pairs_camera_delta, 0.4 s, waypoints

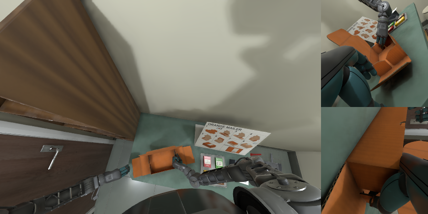R 126 397 877, -4 -52 85, -100 5 -1, 0, tips 10 37 123, 17 48 124, 6 45 62, -11 43 55. L -264 458 774, 31 9 95, -91 33 26, 60, tips 15 -10 125, 21 -85 126, 4 -85 125, -12 -84 122. Base. Head -12 69. Camera 1809, 0 -36 -93

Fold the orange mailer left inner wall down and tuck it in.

R: position x=+2 y=+2 z=+10 rotation rx=+1.0 ry=+0.6 rz=-0.3 grip=+1 thumb thumb_x=+10 thumb_y=+41 thumb_z=-24 index index_x=+8 index_y=-36 index_z=-27 middle middle_x=+1 middle_y=+0 middle_z=+0 ring ring_x=+0 ring_y=+0 ring_z=+0 | L: position x=-9 y=+7 z=+23 rotation rx=+0.2 ry=+0.0 rz=+0.0 grip=-6 thumb thumb_x=+0 thumb_y=-2 thumb_z=+0 index index_x=+0 index_y=+4 index_z=+0 middle middle_x=+0 middle_y=+4 middle_z=+0 ring ring_x=+0 ring_y=+2 ring_z=+0
